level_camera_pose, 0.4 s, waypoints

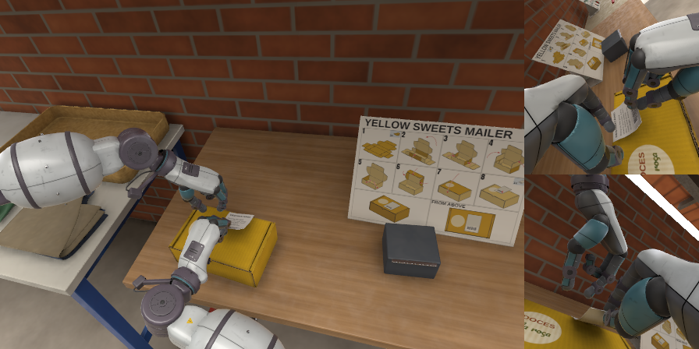R -185 691 526, 30 64 71, 36 -76 54, 0, tips 22 51 152, 27 65 154, 9 56 78. L -222 679 594, 1 99 12, -100 1 0, 12, tips 21 -35 153, 23 -81 154, 9 -54 93. Base. Camera 835, -9 69 71, 99 12 0
R454673381530564571536424554000t500500500i500500500m500500500 L445670399501599512400501500012t500500500i500500500m500500500 B500500500

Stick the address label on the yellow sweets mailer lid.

R452680377530564571537424554000t502513495i501485494 L458679398504598517402500521012i500499500
